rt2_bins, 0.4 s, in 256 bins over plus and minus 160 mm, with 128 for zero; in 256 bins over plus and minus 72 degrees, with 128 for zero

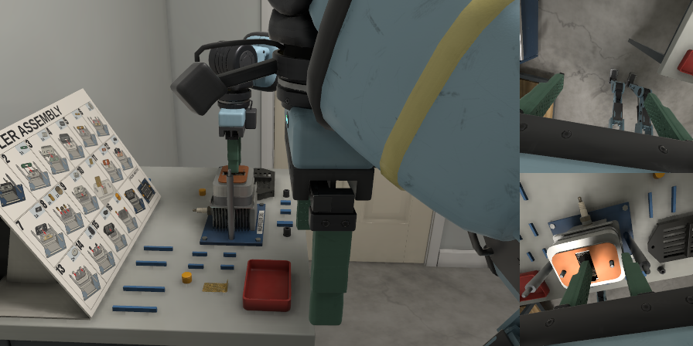R 511 -279 133, 1 0 -100, -4 -100 0, 41. L 411 287 282, 0 0 -100, 0 -100 0, 110. Base. Camera 452 575 471, 1 -92 -39, -100 -1 0

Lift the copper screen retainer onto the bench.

0 128 128 126 128 128 128 160 128 128 128 128 128 128 0 128 128 128
